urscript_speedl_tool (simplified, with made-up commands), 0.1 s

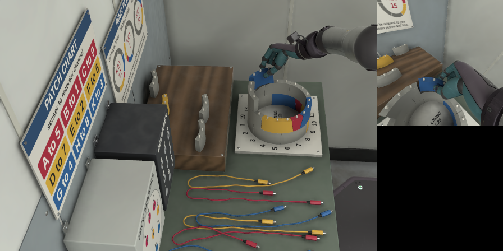R 171 981 1187, -54 82 -18, -39 -5 92, 2, tips 18 36 124, 16 62 126, 7 45 62, -10 43 56, -22 42 51. Base. Camera 1064, -5 71 70, 100 7 0

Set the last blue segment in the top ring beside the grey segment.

speedl(in_tool([0.023, 0.008, -0.046, 0.00, 0.00, 0.00]), a=5)
rq_move(255)
set_thumb([-0.006, 0.012, -0.002])
set_index([0.000, 0.000, 0.000])
set_middle([0.000, 0.000, 0.000])
set_ring([0.000, 0.000, 0.000])
set_little([0.000, 0.000, 0.000])
set_base([0.000, 0.000, 0.00])
